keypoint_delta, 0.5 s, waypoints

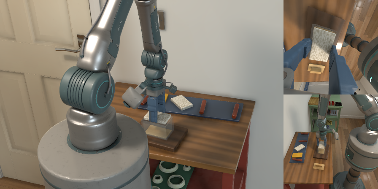R -23 1059 1475, -6 99 -12, -45 -14 -88, 55. Camera 1165, -4 54 84, 100 7 0

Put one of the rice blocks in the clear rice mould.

R500501499506502514493497487
